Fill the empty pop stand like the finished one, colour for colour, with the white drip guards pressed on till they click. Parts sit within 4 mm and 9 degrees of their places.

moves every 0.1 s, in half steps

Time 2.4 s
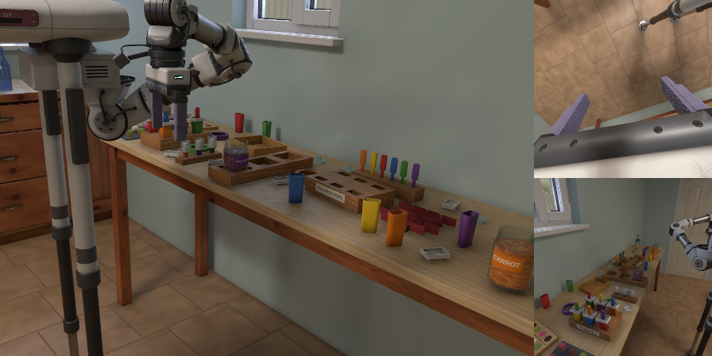C518 R453557500499600499446500584110e478527583

R500500500500500500460
R499504497504494497460
R498508495508486493460
R495514491512476488500
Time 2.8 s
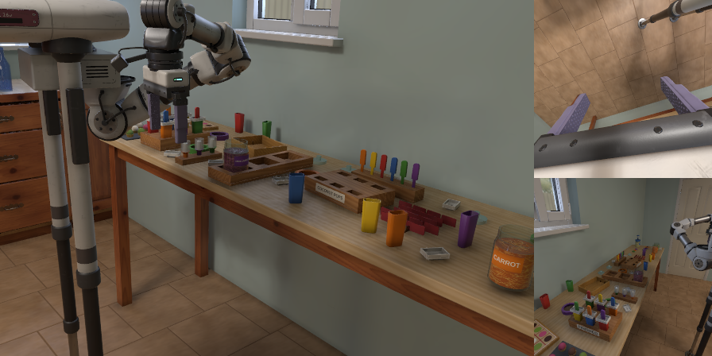C518 R453558499502600503441499581105e478526582

R494516490516470486500e490492457
R494518490519468485460e492500447
R495520488519468485464
R495520488519468485500
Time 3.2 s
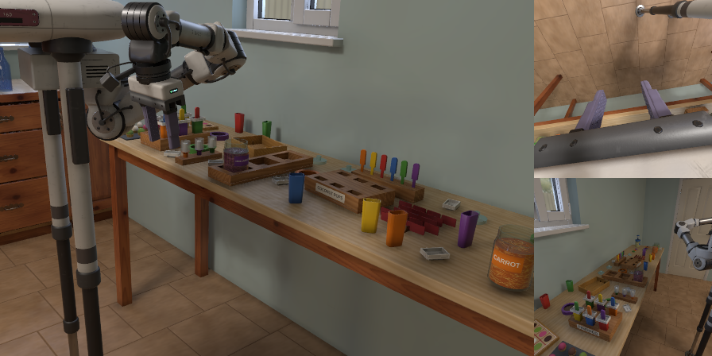C518 R452562497510598515426497567055e475524572

R494516490519466485500
R492516489517468484500
R492516489517468484500
R494516490515472487500
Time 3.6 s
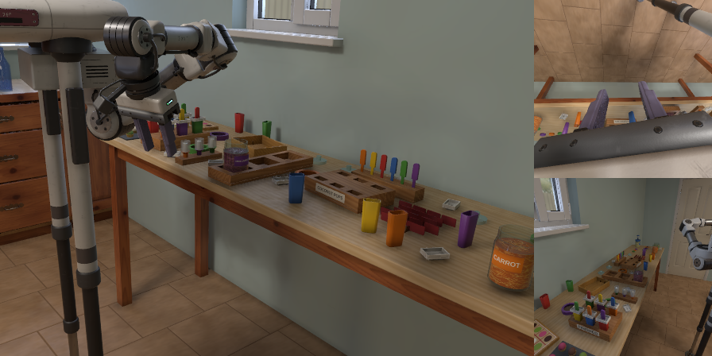C518 R450566495515593532411499546047e470520563

R495512493512478490500
R497508496507486495500
hold
R500500500
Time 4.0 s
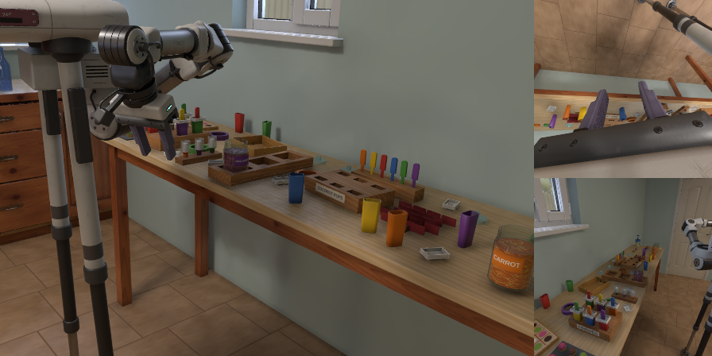C518 R450567494515591538408500538047e468519559

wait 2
B501500500
B505503502
B514508505
B525515508
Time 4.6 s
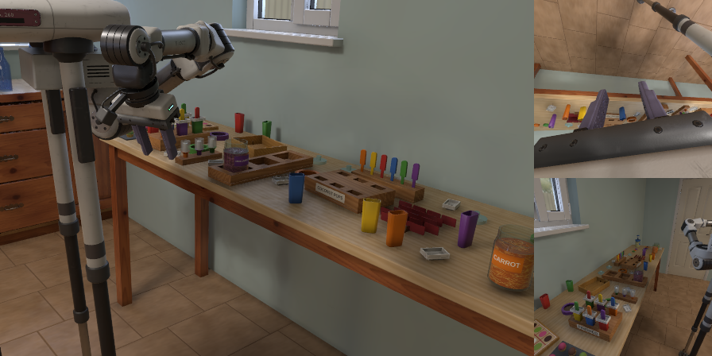C518 R450567495515591538407500538047e469519561

B535520511
B543525514
B550529517
B555533519
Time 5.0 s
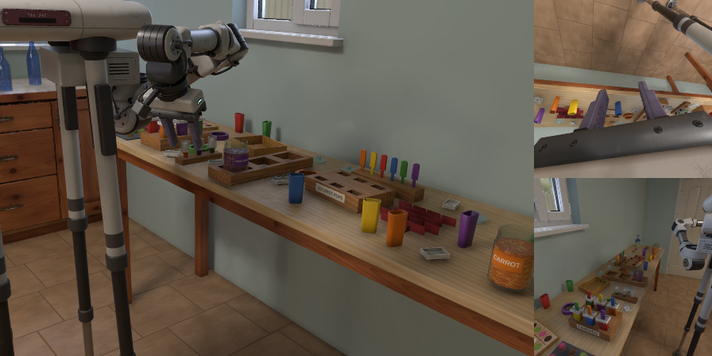C518 R462567517514591538406500534047e477519582

B559535520
B561537521
B562537521
B561536521
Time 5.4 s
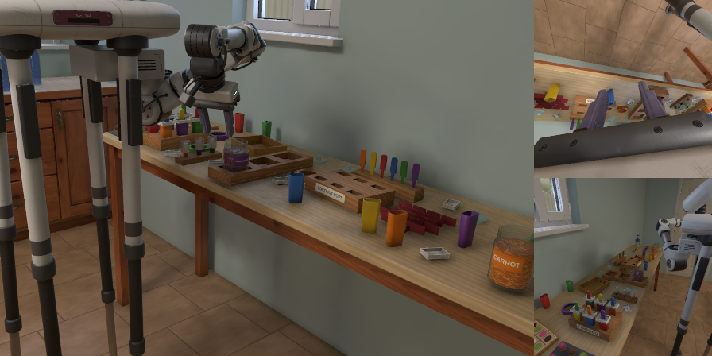C518 R476567549511591539404500529047e488519615

B558534519
B554532518
B548529516
B540524514
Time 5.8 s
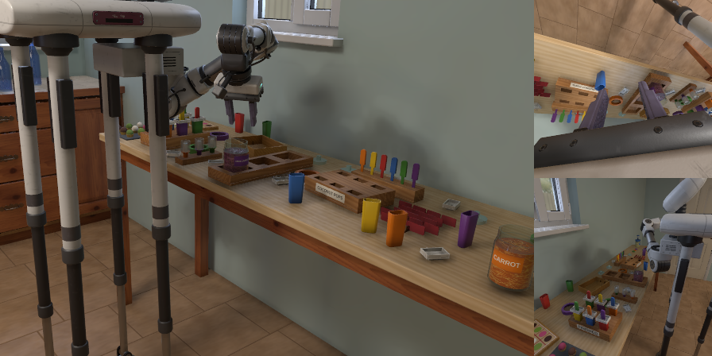C518 R488567579509591539403500524047e496519646

B532518511
B522513508
B512507504
R499500497
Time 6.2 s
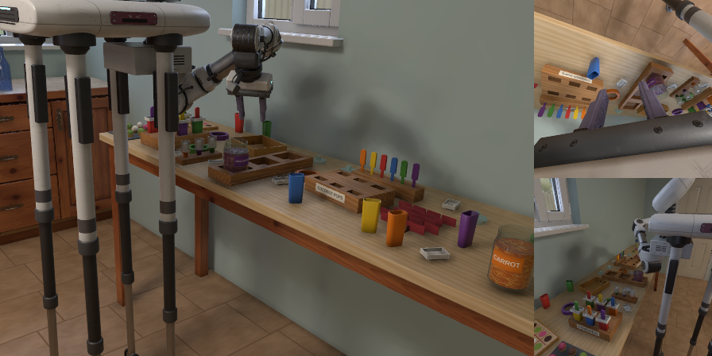C518 R493567593508592539402500521047e499519660

hold
hold
hold
hold
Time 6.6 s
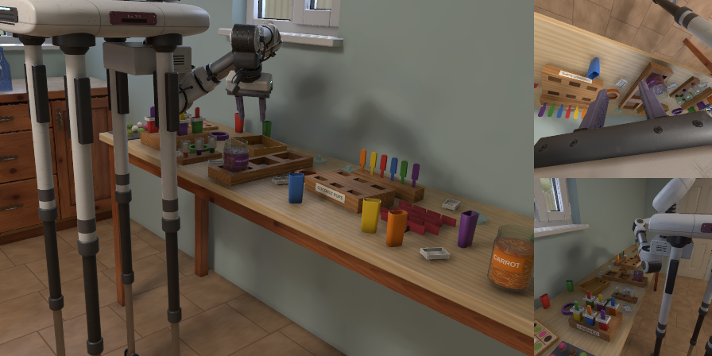C518 R492567592509591540402500522047e499519659

hold
hold
R519504511496510503500
R540510524493520505500
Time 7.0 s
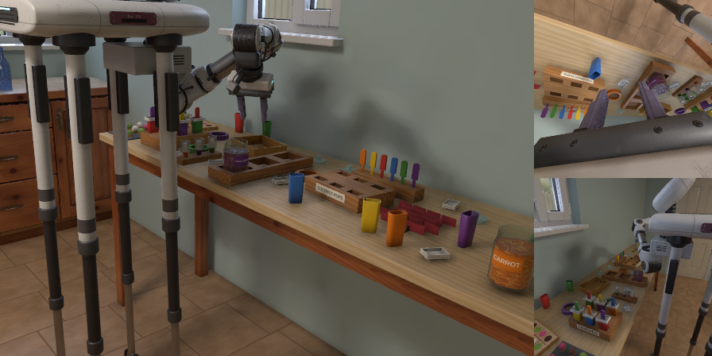C518 R495568594509592538403499526047e499520660

R556514536490528506500
R561514539488532507500
R565514541488534507500
R566516539487534509500
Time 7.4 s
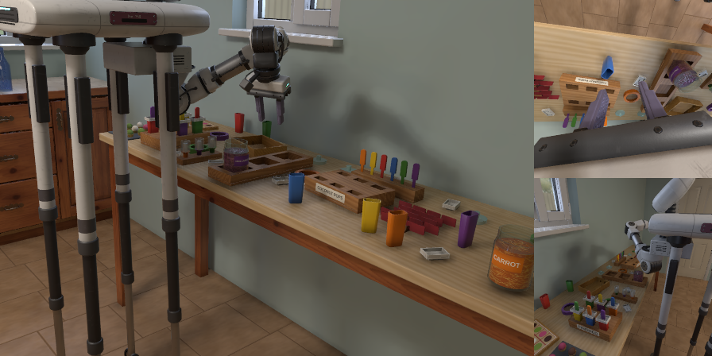C518 R506570600512595529410498544047e504524674

R564518538487534509500
R560520536488536507500
R555524534488536507500
R548530530488534507500
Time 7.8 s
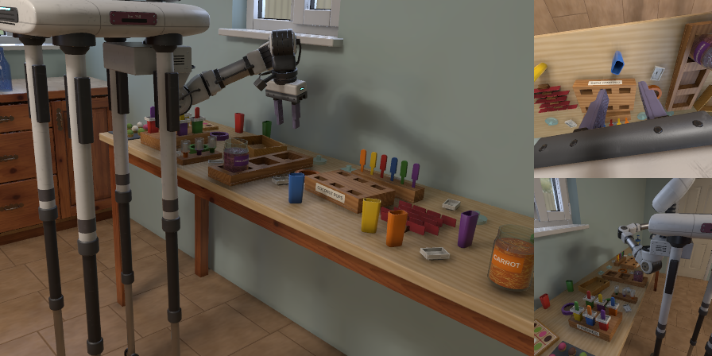C518 R519575609512598516426498567047e508532687

R541538525489534508500
R536544522489534508500
R529552519491536509500
R522560515493536510500
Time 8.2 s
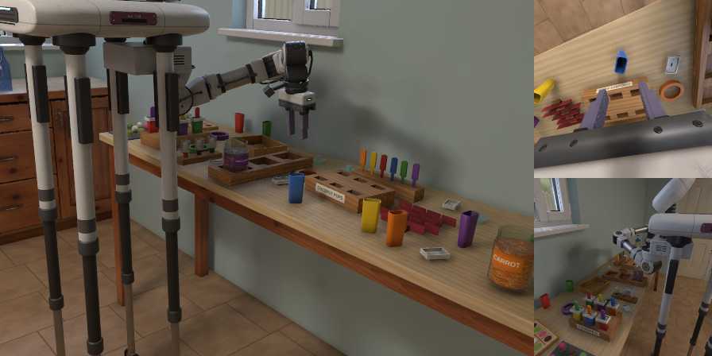C518 R526584613509599506444500583047e510542697

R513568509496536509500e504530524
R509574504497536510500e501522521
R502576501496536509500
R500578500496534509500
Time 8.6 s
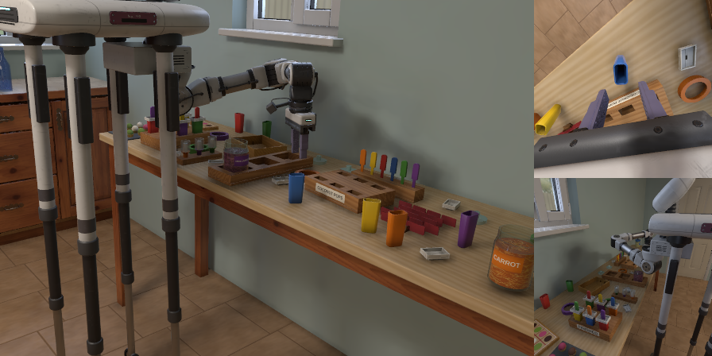C518 R527599613503600502467499594047e511549701

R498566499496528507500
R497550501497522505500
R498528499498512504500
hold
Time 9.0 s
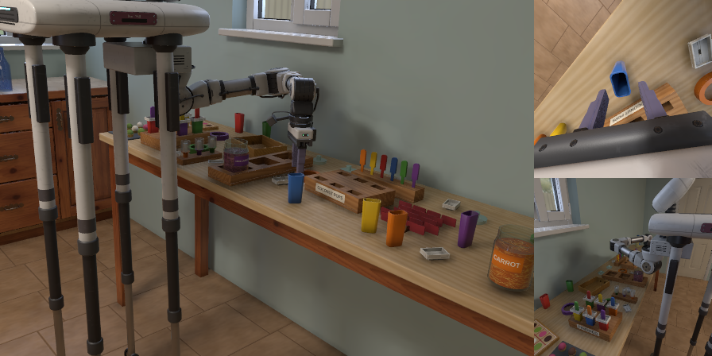C518 R527608613500600500479500598047e512556703

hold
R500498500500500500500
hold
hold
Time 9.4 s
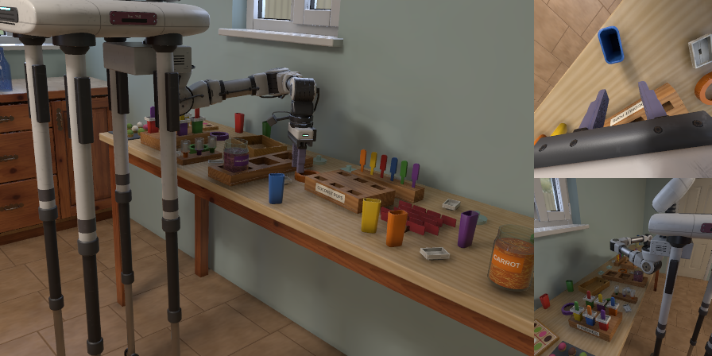C518 R527608613500600500479500598047e512556703

R470502494
R440506486
R426506482500502500500
R436506484
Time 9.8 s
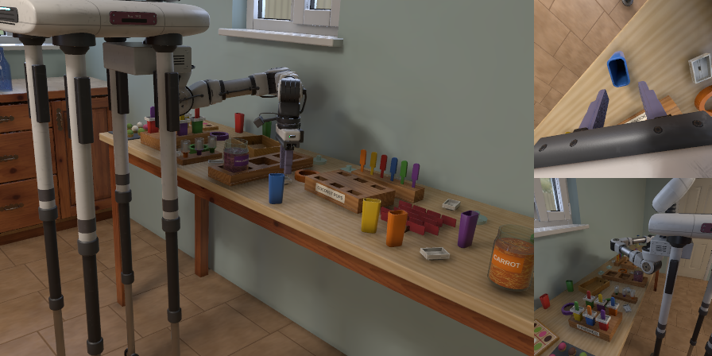C518 R516609611500600500480500598047e512556702

R461504490
hold
hold
hold
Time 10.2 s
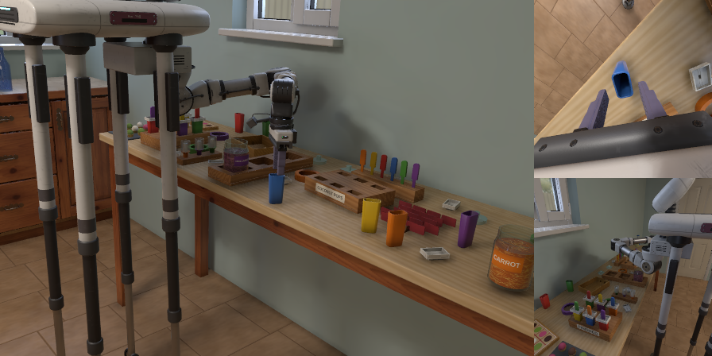C518 R513609610500600500480500598047e512555701

R497522501
R494544499500498500500
R494550499
R497540501
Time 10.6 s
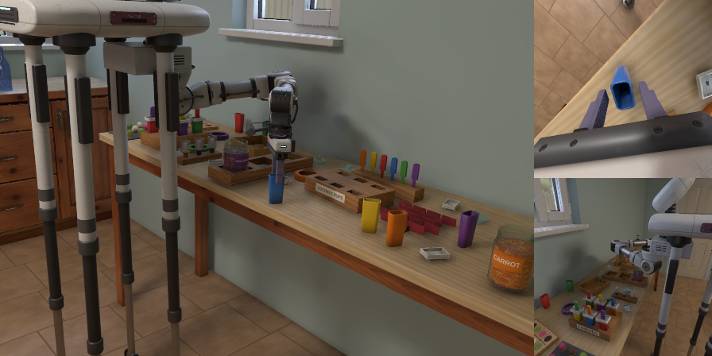C518 R512617610500600500479500598047e513559701

R500524500
R500510500
R500500500
R500498500500500500476
hold
R500500500
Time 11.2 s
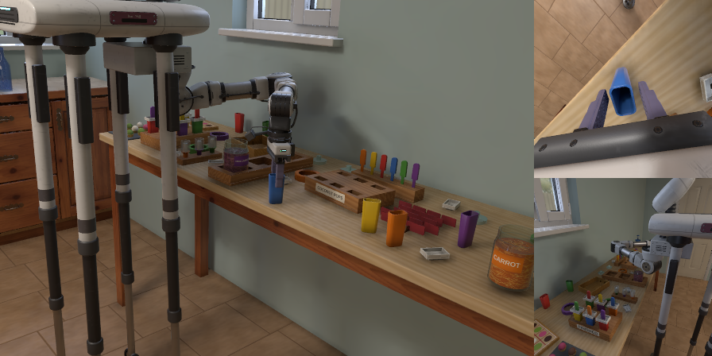C518 R512619610500600500479500598047e513560701

hold
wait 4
R500500500500500500494
hold
hold
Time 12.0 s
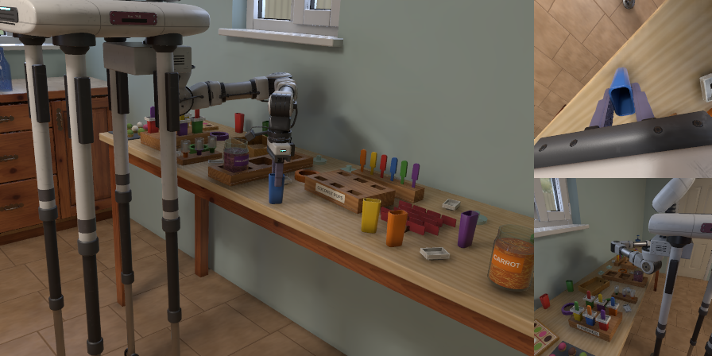C518 R512619610500600500479500598027e513560701

R500470500500498500500
R500440500500496500500
R500424500500482500500
R501430498500468500500
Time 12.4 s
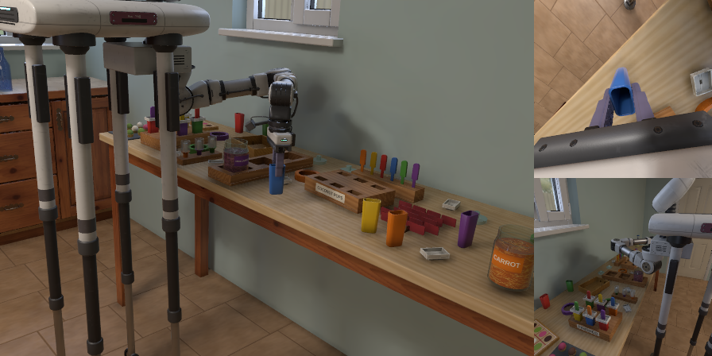C518 R512611610500600500477500597027e512555701

R503434499500460500500
R504436500500460500500
R508440502500458500500
R513444504500458500500
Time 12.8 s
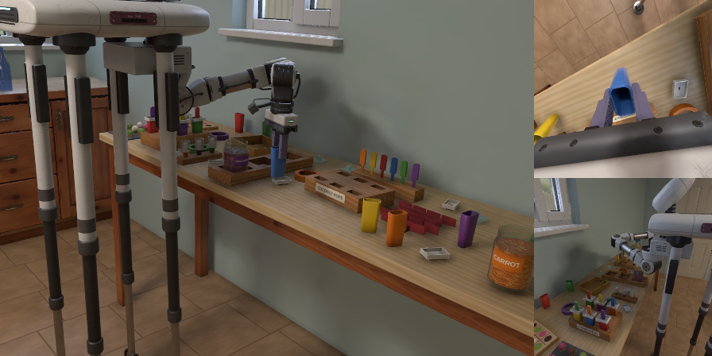C518 R513596610500600500449500586027e511547701

R520452505501458498500
R526458506501458498500
R532464507500458500500
R538468510500460500500
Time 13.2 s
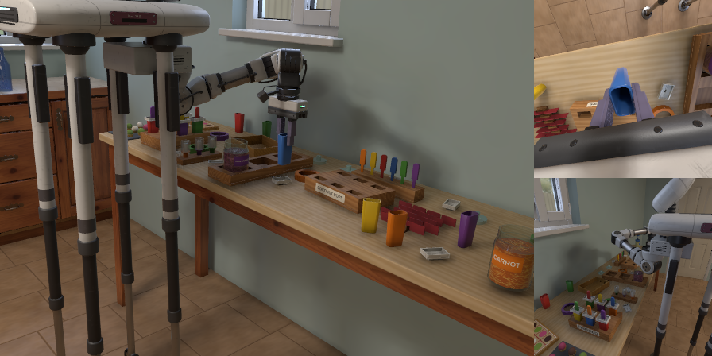C518 R518587611500600500426500567027e508541701

R544476510500460500500
R548482512501460498500
R554488513501458498500
R559492516500458500500
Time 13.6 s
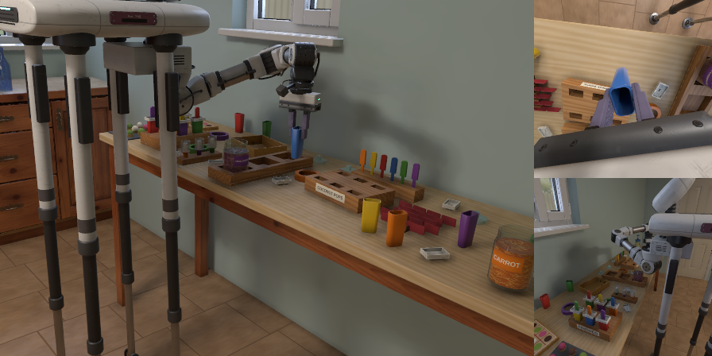C518 R527583614500600500410500543027e507537701

R565496516500458500500
R567498517501458498500
R564502516499460497500
R562504515499460497500
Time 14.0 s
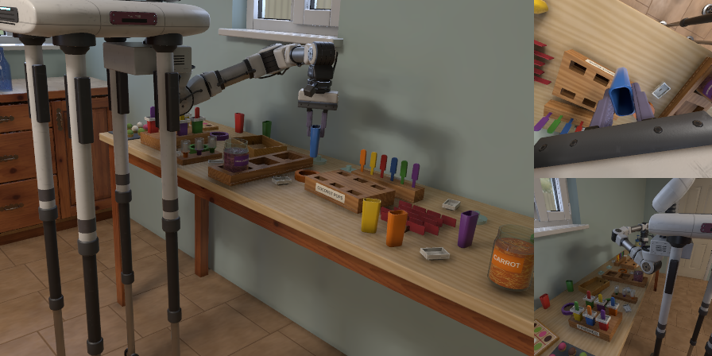C518 R540583617500600500401500515027e507537700

R557508515500458500500
R552512512500458500500
R546520511501458498500
R541524511501460498500
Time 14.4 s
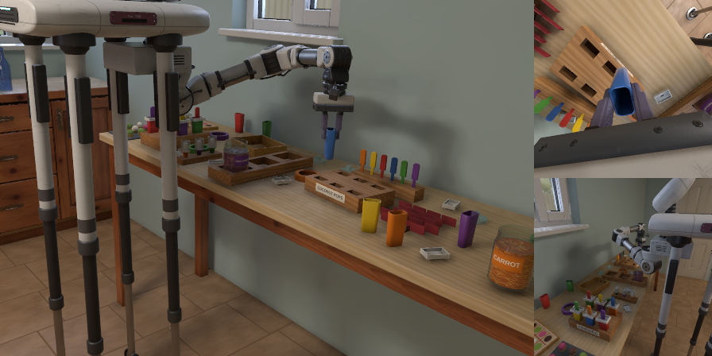C518 R551586619499600500401500486027e508538699

R535532510501460498500
R530538508498460499500
R524546505498458499500
R518550504500460500500
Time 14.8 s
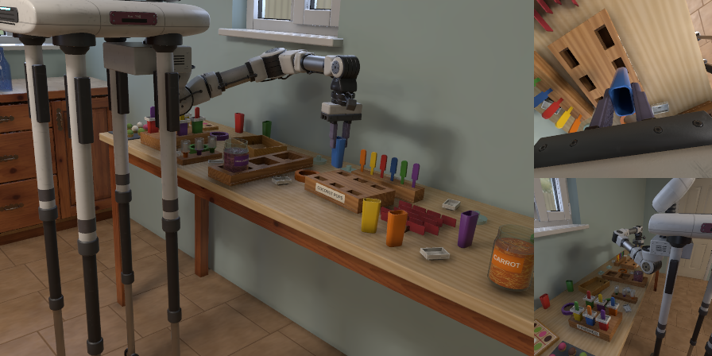C518 R557593621500600500409500458027e509540698

R510548503500466500500
R504538502501474498500
R500524500
R498510499500496500500
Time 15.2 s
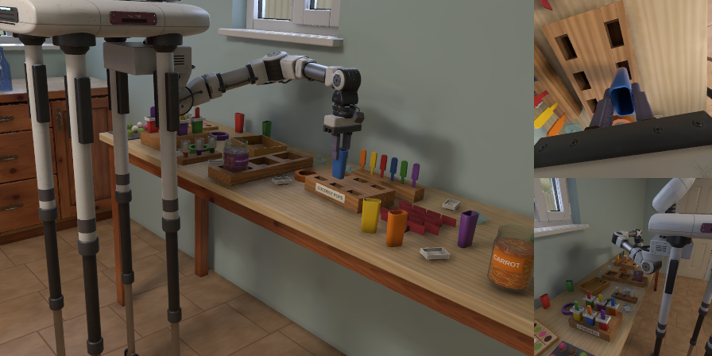C518 R559601621500600500418500442027e510543698

hold
hold
R500522500
R501546498500498500500
